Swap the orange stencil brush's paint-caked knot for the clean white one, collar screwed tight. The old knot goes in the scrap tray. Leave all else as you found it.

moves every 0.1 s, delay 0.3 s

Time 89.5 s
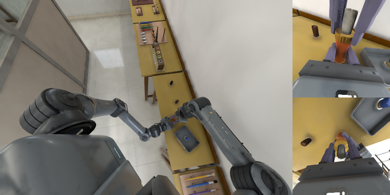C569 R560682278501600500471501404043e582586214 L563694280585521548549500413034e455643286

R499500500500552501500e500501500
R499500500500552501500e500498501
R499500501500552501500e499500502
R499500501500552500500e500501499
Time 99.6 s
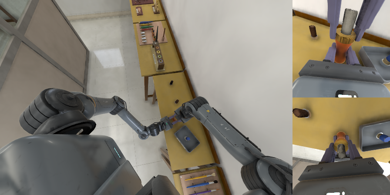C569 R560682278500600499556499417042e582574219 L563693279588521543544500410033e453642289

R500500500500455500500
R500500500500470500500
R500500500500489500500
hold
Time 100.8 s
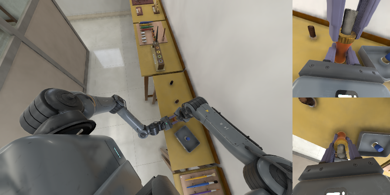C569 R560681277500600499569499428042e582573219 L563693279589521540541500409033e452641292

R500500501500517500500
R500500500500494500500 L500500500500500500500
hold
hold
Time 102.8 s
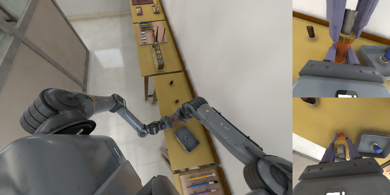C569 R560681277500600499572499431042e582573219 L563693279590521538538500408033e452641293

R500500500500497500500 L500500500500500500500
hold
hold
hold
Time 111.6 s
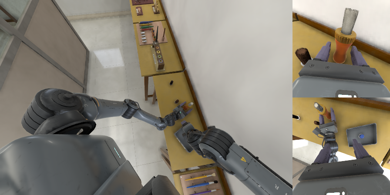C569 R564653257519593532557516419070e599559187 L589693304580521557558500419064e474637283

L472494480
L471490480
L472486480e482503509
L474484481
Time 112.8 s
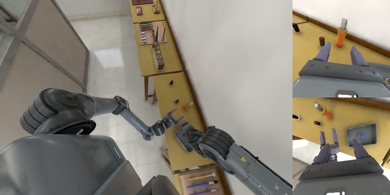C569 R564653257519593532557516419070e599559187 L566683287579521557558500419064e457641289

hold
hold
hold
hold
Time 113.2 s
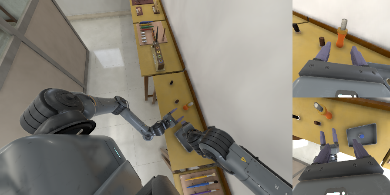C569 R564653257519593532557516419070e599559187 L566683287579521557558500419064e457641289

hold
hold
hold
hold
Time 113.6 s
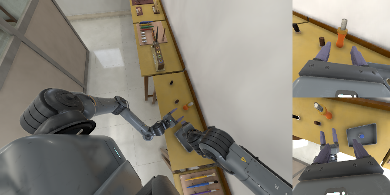C569 R564653257519593532557516419070e599559187 L566683287579521557558500419064e457641289

done
